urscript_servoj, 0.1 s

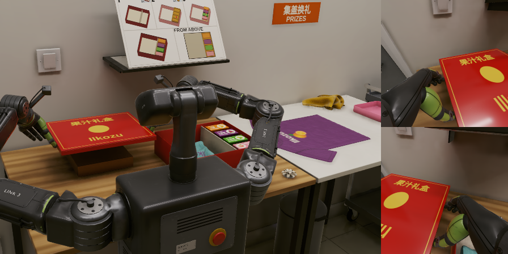R joints 111 47 -96 87 96 -56 58, 595 -155 136, 0 52 -85, 100 -7 -4, 81, tips 12 -1 125, 18 96 125, 4 96 125, -13 97 122, -28 98 106. L joints 99 49 -77 84 91 -64 51, 600 187 139, 0 -53 -84, -100 -4 3, 82, tips 11 1 124, 19 -96 125, 4 -96 125, -12 -97 121, -28 -97 106. Torso joints 264. Base. Camera -775 445 731, 80 -46 -37, -48 -87 4
servoj([1.9380, 0.8221, -1.6696, 1.5268, 1.6742, -0.9709, 1.0143]) # right
rq_move(39) # right
set_thumb([0.012, -0.001, 0.125]) # right
set_index([0.018, 0.096, 0.125]) # right
set_middle([0.004, 0.096, 0.125]) # right
set_ring([-0.013, 0.097, 0.122]) # right
set_little([-0.028, 0.098, 0.106]) # right
servoj([1.7196, 0.8504, -1.3380, 1.4703, 1.5925, -1.1191, 0.8904]) # left
rq_move(37) # left
set_thumb([0.011, 0.001, 0.124]) # left
set_index([0.019, -0.096, 0.125]) # left
set_middle([0.004, -0.096, 0.125]) # left
set_ring([-0.012, -0.097, 0.121]) # left
set_little([-0.028, -0.097, 0.106]) # left
set_torso([0.264])
set_base([0.000, 0.000, 0.0000])

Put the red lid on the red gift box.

servoj([1.9370, 0.8276, -1.6660, 1.5342, 1.6788, -0.9643, 1.0095]) # right
rq_move(36) # right
set_thumb([0.015, -0.001, 0.125]) # right
set_index([0.021, 0.096, 0.125]) # right
servoj([1.7229, 0.8437, -1.3375, 1.4776, 1.5932, -1.1183, 0.8970]) # left
rq_move(34) # left
set_thumb([0.015, 0.002, 0.124]) # left
set_index([0.021, -0.096, 0.125]) # left
set_base([-0.006, -0.017, 0.0013])
